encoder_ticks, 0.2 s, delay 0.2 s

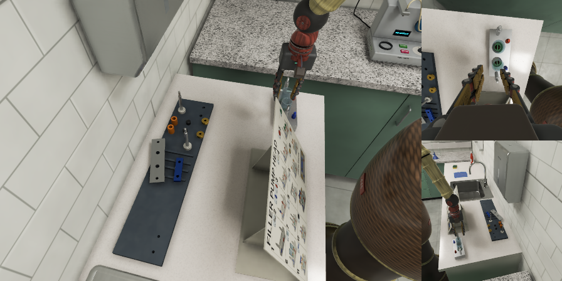R joints 25 15 37 102 -7 23 57, 475 -222 144, 3 -6 -100, -97 -24 -1, 43. Torso joints 431. Base. Camera 480 478 779, 21 -56 -81, -94 -33 -1
2333,2213,2472,3208,1973,2311,2699,43,431,0,0,2048

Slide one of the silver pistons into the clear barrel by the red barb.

2226,2167,2477,3211,1830,2295,2773,22,431,0,0,2048
